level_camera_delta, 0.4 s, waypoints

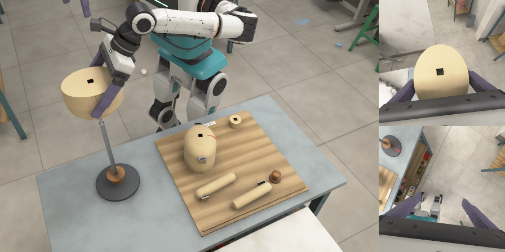R -411 649 1162, 0 100 0, -71 0 70, 128. L -262 645 675, -57 79 -23, -38 0 92, 121. Base. Camera 1078, 0 75 66, 100 0 0

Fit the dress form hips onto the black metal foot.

R500500500 L498654499500499500490 B500500500
